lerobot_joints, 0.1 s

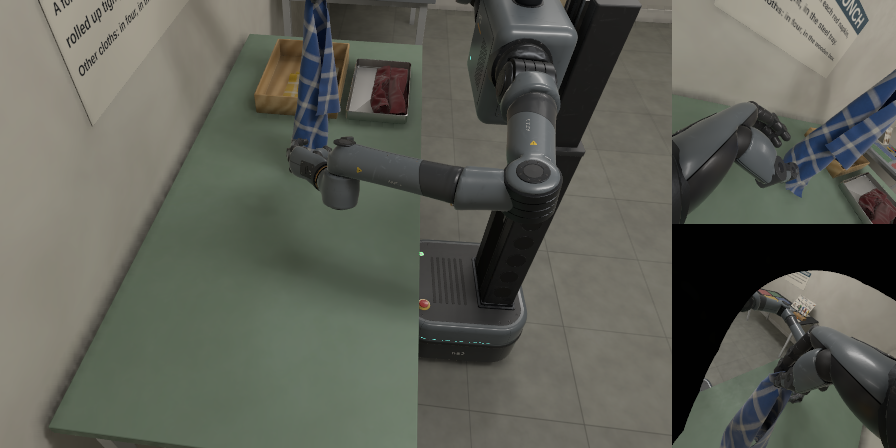R joints 97 24 -31 50 126 -116 -42, 519 29 499, -33 4 -94, -48 85 21, 0, tips 17 39 125, 24 53 125, 6 49 125, -14 43 56. L joints 4 86 -13 111 152 -37 -2, 510 229 225, -14 -91 -38, -99 15 0, 35, tips 17 -21 123, 26 -72 124, 6 -72 125, -13 -41 67. Torso joints 668. Base. Camera 391 1151 963, 5 -68 -73, -100 -8 1
{"right_j1.pos": 97.3, "right_j2.pos": 24.2, "right_j3.pos": -30.9, "right_j4.pos": 50.0, "right_j5.pos": 126.1, "right_j6.pos": -115.6, "right_j7.pos": -41.6, "right_grip.pos": 0, "right_thumb_x.pos": 16.8, "right_thumb_y.pos": 39.2, "right_thumb_z.pos": 124.7, "right_index_x.pos": 24.0, "right_index_y.pos": 52.8, "right_index_z.pos": 125.3, "right_middle_x.pos": 5.6, "right_middle_y.pos": 49.2, "right_middle_z.pos": 125.2, "right_ring_x.pos": -13.5, "right_ring_y.pos": 42.6, "right_ring_z.pos": 56.5, "left_j1.pos": 4.3, "left_j2.pos": 85.7, "left_j3.pos": -13.0, "left_j4.pos": 110.9, "left_j5.pos": 152.2, "left_j6.pos": -36.8, "left_j7.pos": -1.6, "left_grip.pos": 36, "left_thumb_x.pos": 16.5, "left_thumb_y.pos": -21.0, "left_thumb_z.pos": 123.1, "left_index_x.pos": 25.8, "left_index_y.pos": -72.0, "left_index_z.pos": 124.2, "left_middle_x.pos": 5.6, "left_middle_y.pos": -72.3, "left_middle_z.pos": 124.5, "left_ring_x.pos": -13.1, "left_ring_y.pos": -40.5, "left_ring_z.pos": 66.8, "t1.pos": 668.2, "forward.pos": 0.0, "left.pos": 0.0, "turn_left.pos": 0.0}

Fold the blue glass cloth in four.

{"right_j1.pos": 97.3, "right_j2.pos": 24.2, "right_j3.pos": -30.9, "right_j4.pos": 50.0, "right_j5.pos": 126.1, "right_j6.pos": -115.7, "right_j7.pos": -41.6, "right_grip.pos": 0, "right_thumb_x.pos": 19.4, "right_thumb_y.pos": 63.4, "right_thumb_z.pos": 115.2, "right_index_x.pos": 22.9, "right_index_y.pos": 40.8, "right_index_z.pos": 120.3, "right_middle_x.pos": 5.6, "right_middle_y.pos": 38.6, "right_middle_z.pos": 119.2, "right_ring_x.pos": -13.4, "right_ring_y.pos": 42.5, "right_ring_z.pos": 56.5, "left_j1.pos": 7.3, "left_j2.pos": 82.3, "left_j3.pos": -14.3, "left_j4.pos": 112.0, "left_j5.pos": 145.5, "left_j6.pos": -37.7, "left_j7.pos": 2.7, "left_grip.pos": 36, "left_thumb_x.pos": 16.6, "left_thumb_y.pos": -21.0, "left_thumb_z.pos": 123.4, "left_index_x.pos": 26.0, "left_index_y.pos": -72.5, "left_index_z.pos": 124.8, "left_middle_x.pos": 5.6, "left_middle_y.pos": -72.5, "left_middle_z.pos": 124.0, "left_ring_x.pos": -13.2, "left_ring_y.pos": -40.5, "left_ring_z.pos": 66.9, "t1.pos": 668.3, "forward.pos": 0.0, "left.pos": 0.0, "turn_left.pos": 0.0}
